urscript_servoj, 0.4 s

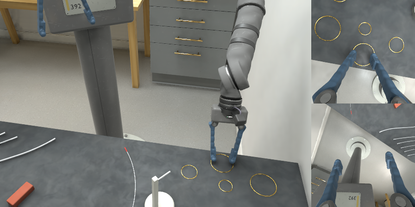R joints 112 34 -76 125 -103 124 -139, 327 -94 366, 0 0 -100, 20 -98 0, 124. L joints 91 45 -120 87 -108 44 -172, 653 270 20, 37 -18 -91, -45 -89 -1, 39. Camera 1081 -96 712, -70 24 -67, 33 94 0
servoj([1.9538, 0.5920, -1.3283, 2.1826, -1.7940, 2.1631, -2.4223]) # right
rq_move(0) # right
servoj([1.5932, 0.7889, -2.0942, 1.5119, -1.8845, 0.7604, -2.9933]) # left
rq_move(175) # left

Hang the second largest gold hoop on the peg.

servoj([1.7496, 0.7897, -2.3446, 1.5883, -1.7425, 0.6000, -2.9874]) # left
rq_move(187) # left
